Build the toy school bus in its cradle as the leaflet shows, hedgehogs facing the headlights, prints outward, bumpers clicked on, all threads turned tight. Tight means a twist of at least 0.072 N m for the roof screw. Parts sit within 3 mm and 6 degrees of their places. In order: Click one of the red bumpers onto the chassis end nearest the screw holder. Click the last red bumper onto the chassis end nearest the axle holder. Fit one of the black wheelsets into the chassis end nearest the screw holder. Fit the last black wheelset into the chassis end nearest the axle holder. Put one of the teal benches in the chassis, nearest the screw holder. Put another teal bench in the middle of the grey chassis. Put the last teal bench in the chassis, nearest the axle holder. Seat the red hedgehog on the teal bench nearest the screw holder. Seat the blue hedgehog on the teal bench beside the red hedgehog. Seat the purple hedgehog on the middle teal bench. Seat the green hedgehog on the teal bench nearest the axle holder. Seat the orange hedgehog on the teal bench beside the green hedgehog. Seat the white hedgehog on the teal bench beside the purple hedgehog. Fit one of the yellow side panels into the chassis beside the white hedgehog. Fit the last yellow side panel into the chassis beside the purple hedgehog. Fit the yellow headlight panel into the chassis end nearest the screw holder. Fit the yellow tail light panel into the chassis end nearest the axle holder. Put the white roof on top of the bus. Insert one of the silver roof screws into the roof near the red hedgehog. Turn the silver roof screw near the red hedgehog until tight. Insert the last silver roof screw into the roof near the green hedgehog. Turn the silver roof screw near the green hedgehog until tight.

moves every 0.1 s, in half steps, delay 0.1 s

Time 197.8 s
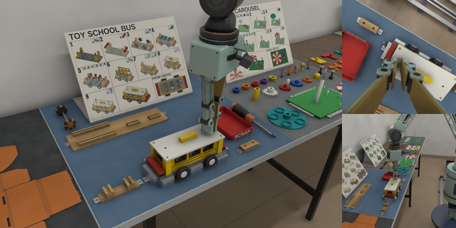C532 R528615424500600500440500420008e600443390

hold
R500500500500518500500
R500500500500552500500
R500500500500576500500
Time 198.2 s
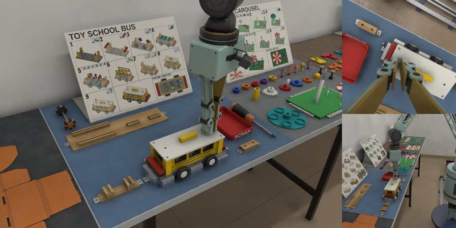C532 R528615424500600500432500427007e600443390

R500500500500584500500
R500500500500584500500
R502500501500584500500
R502500501500584500500
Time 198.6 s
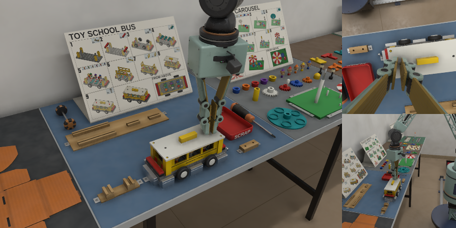C532 R528615423500600500402500480007e600443390

R500500500500584500500
R500500500500584500500
R500500500500584500500
R500500500499584502500
